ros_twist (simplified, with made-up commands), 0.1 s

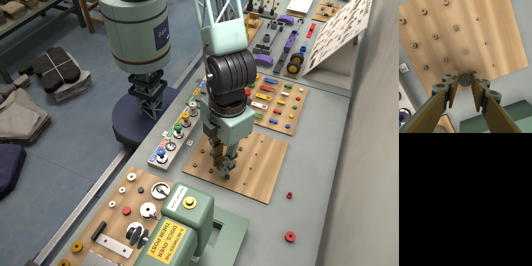R 660 -570 847, 1 -1 -100, 87 -49 1, 30. Base. Camera 817 -1062 1590, -27 59 -76, 91 42 0

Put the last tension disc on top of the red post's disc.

twist: {linear: {x: -0.264, y: 0.028, z: 0.062}, angular: {x: 0.00, y: 0.00, z: 0.00}}
gripper: {position: 0.025}
cmd_vel: {linear: {x: 0.000, y: 0.000}, angular: {z: 0.00}}
